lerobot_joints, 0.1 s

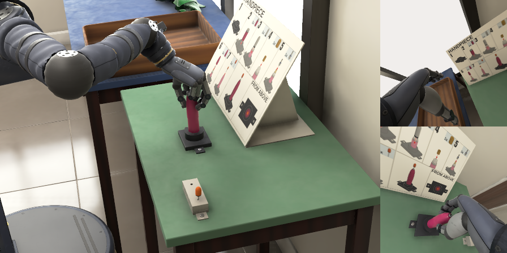R joints 109 82 -115 130 51 -79 87, 451 -378 111, 1 2 -100, 84 -55 0, 21, tips 15 28 124, 24 64 126, 6 64 125, -10 43 56, -22 41 51. L joints 115 15 -82 97 79 -96 80, 507 -24 334, 0 0 -100, -100 0 0, 96, tips 15 12 123, 21 -106 124, 4 -106 125, -13 -107 122, -28 -104 102. Torso joints 606. Base. Camera -37 -1609 822, 31 80 -51, 92 -39 -6
{"right_j1.pos": 108.9, "right_j2.pos": 82.3, "right_j3.pos": -114.5, "right_j4.pos": 130.2, "right_j5.pos": 51.4, "right_j6.pos": -78.9, "right_j7.pos": 86.7, "right_grip.pos": 22, "right_thumb_x.pos": 14.6, "right_thumb_y.pos": 27.8, "right_thumb_z.pos": 124.4, "right_index_x.pos": 23.9, "right_index_y.pos": 64.1, "right_index_z.pos": 125.9, "right_middle_x.pos": 5.9, "right_middle_y.pos": 63.9, "right_middle_z.pos": 125.2, "right_ring_x.pos": -10.0, "right_ring_y.pos": 43.0, "right_ring_z.pos": 55.9, "right_little_x.pos": -21.7, "right_little_y.pos": 41.4, "right_little_z.pos": 51.1, "left_j1.pos": 114.8, "left_j2.pos": 15.2, "left_j3.pos": -82.4, "left_j4.pos": 96.9, "left_j5.pos": 78.8, "left_j6.pos": -95.7, "left_j7.pos": 80.3, "left_grip.pos": 100, "left_thumb_x.pos": 15.1, "left_thumb_y.pos": 12.0, "left_thumb_z.pos": 123.1, "left_index_x.pos": 21.1, "left_index_y.pos": -105.7, "left_index_z.pos": 124.2, "left_middle_x.pos": 4.0, "left_middle_y.pos": -106.2, "left_middle_z.pos": 125.3, "left_ring_x.pos": -12.5, "left_ring_y.pos": -106.9, "left_ring_z.pos": 121.6, "left_little_x.pos": -28.1, "left_little_y.pos": -104.4, "left_little_z.pos": 102.2, "t1.pos": 606.4, "forward.pos": 0.0, "left.pos": 0.0, "turn_left.pos": 0.0}

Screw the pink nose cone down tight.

{"right_j1.pos": 107.9, "right_j2.pos": 72.8, "right_j3.pos": -114.5, "right_j4.pos": 127.5, "right_j5.pos": 54.8, "right_j6.pos": -93.9, "right_j7.pos": 110.5, "right_grip.pos": 7, "right_thumb_x.pos": 19.0, "right_thumb_y.pos": 55.9, "right_thumb_z.pos": 114.3, "right_index_x.pos": 21.5, "right_index_y.pos": 47.7, "right_index_z.pos": 120.8, "right_middle_x.pos": 5.6, "right_middle_y.pos": 52.0, "right_middle_z.pos": 119.2, "right_ring_x.pos": -10.2, "right_ring_y.pos": 43.3, "right_ring_z.pos": 55.6, "right_little_x.pos": -20.9, "right_little_y.pos": 40.5, "right_little_z.pos": 51.9, "left_j1.pos": 114.8, "left_j2.pos": 15.3, "left_j3.pos": -82.4, "left_j4.pos": 97.0, "left_j5.pos": 78.8, "left_j6.pos": -95.7, "left_j7.pos": 80.4, "left_grip.pos": 100, "left_thumb_x.pos": 15.1, "left_thumb_y.pos": 12.0, "left_thumb_z.pos": 123.1, "left_index_x.pos": 21.1, "left_index_y.pos": -105.7, "left_index_z.pos": 124.2, "left_middle_x.pos": 4.0, "left_middle_y.pos": -106.2, "left_middle_z.pos": 125.3, "left_ring_x.pos": -12.5, "left_ring_y.pos": -106.9, "left_ring_z.pos": 121.6, "left_little_x.pos": -28.1, "left_little_y.pos": -104.4, "left_little_z.pos": 102.2, "t1.pos": 606.7, "forward.pos": 0.0, "left.pos": 0.0, "turn_left.pos": 0.0}
